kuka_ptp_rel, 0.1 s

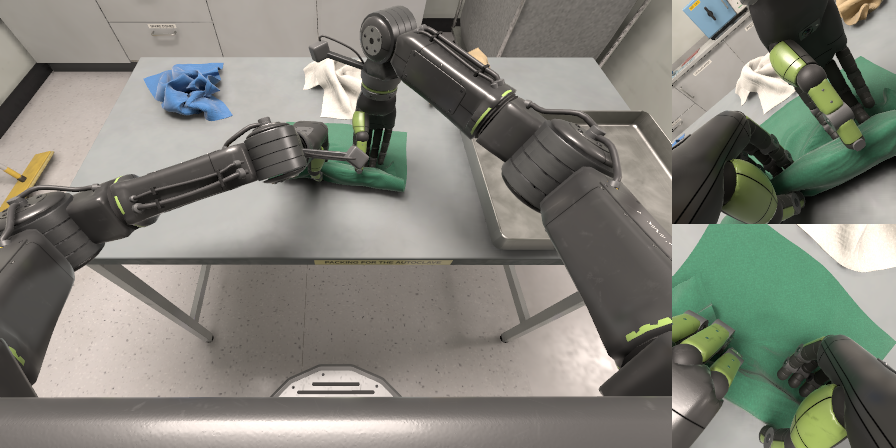R joints 72 10 -65 57 71 -101 49, 516 -45 857, -70 12 -71, 71 -6 -70, 50, tips 15 15 124, 21 80 125, 4 79 125, -12 75 122, -28 80 110. L joints 58 28 -72 108 21 -77 68, 521 30 849, 17 -9 -98, -97 14 -18, 16, tips 15 -25 125, 21 -56 126, 4 -56 126, -13 -53 121, -27 -51 109. Torso joints 372. Base. Head 0 58. Camera 91 0 1326, 53 0 -85, 0 -100 0

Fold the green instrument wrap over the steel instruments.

R: PTP_REL {A1 0.09, A2 -0.07, A3 0.03, A4 -0.15, A5 0.00, A6 -0.04, A7 -0.07}
R: GRIP(50.6)
L: PTP_REL {A1 0.12, A2 -0.06, A3 0.09, A4 -0.03, A5 0.14, A6 -0.10, A7 -0.08}
L: GRIP(0.0)
